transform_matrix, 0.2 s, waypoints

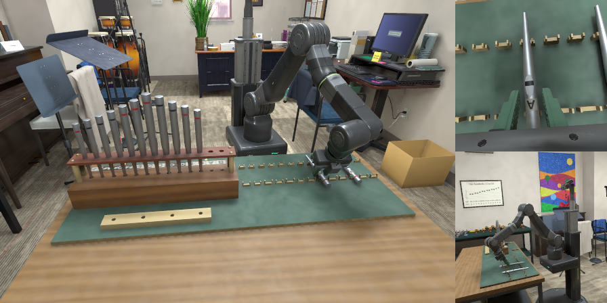R 544 68 38, -50 7 -87, 13 99 0, 30. Base. Camera 1214 -416 541, -85 19 -48, 22 98 0
matrix: -0.859 0.125 -0.497 0.544 0.107 0.992 0.065 0.068 0.501 0.003 -0.866 0.038; gripper: 0.030
base: 0.000 0.000 0.000

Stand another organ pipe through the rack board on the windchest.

matrix: -0.860 0.125 -0.495 0.543 0.107 0.992 0.065 0.069 0.499 0.003 -0.866 0.032
